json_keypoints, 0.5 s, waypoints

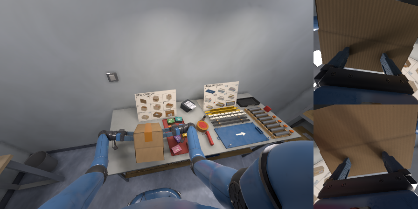R 497 -126 203, -1 100 -8, -72 5 69, 94. L 509 88 203, -14 -99 -8, 72 -5 -69, 94. Base. Camera 111 -14 932, 69 -12 -72, -17 -99 0
{"right": {"points": [498.5, -245.5, 212.5, 538.3, -128.7, 163.5, 456.1, -123.2, 242.0]}, "left": {"points": [526.5, 205.9, 213.3, 550.3, 84.9, 164.2, 468.2, 90.3, 242.7]}, "base": [0.0, 0.0, 0.000]}

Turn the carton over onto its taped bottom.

{"right": {"points": [457.7, -238.1, 186.1, 492.1, -123.5, 128.7, 491.0, -122.5, 242.3]}, "left": {"points": [479.0, 203.0, 187.0, 501.1, 85.3, 129.7, 500.1, 84.6, 243.3]}, "base": [-0.1, -0.3, -0.001]}
